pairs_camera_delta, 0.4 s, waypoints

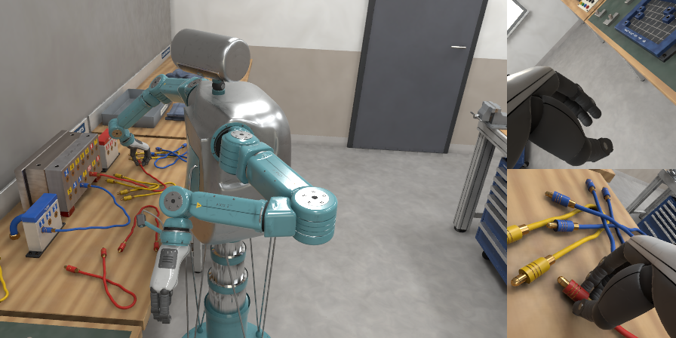R -516 -28 2009, -12 85 51, 86 -17 48, 10, tips 16 33 124, 20 59 125, 3 56 125. L -185 291 921, -5 89 45, 4 -45 89, 28, tips 15 -25 124, 21 -68 125, 4 -68 125. Base. Camera 919, 4 -89 -45

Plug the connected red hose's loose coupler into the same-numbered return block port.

R: position x=-2 y=-7 z=-4 rotation rx=-0.1 ry=+0.0 rz=+0.0 grip=-10 thumb thumb_x=+5 thumb_y=+39 thumb_z=-20 index index_x=+0 index_y=-25 index_z=-12 middle middle_x=+1 middle_y=-14 middle_z=-7 | L: position x=+0 y=-1 z=+1 grip=+1 thumb thumb_x=+0 thumb_y=+0 thumb_z=+0 index index_x=+0 index_y=+0 index_z=+0 middle middle_x=+0 middle_y=+0 middle_z=+0 | base forward=+0 left=+0 turn_left=+0.0
